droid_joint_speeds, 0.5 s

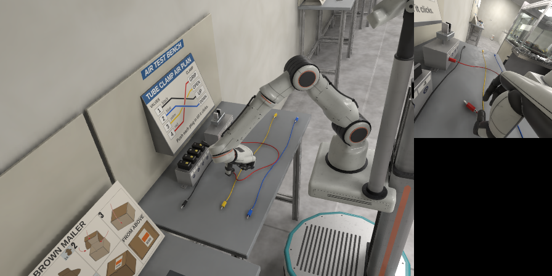R joints -34 31 105 -58 90 140, 518 135 26, 19 -11 -98, -37 -93 4, 14, tips 24 42 154, 24 92 157, 9 62 105, -14 57 94, -30 56 84. Torso joints 525. Base. Camera 26 1228 1122, 39 -70 -60, -91 -40 -13

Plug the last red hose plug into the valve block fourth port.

[0.05, 0.09, -0.12, 0.03, 0.06, 0.02, 0.90, 0.000, 0.000, 0.000, 0.000, 0.000, 0.000, 0.000, 0.000, 0.000, 0.000, 0.000, 0.000, 0.000, 0.000, 0.000, 0.000, 0.000, 0.000, 0.000]
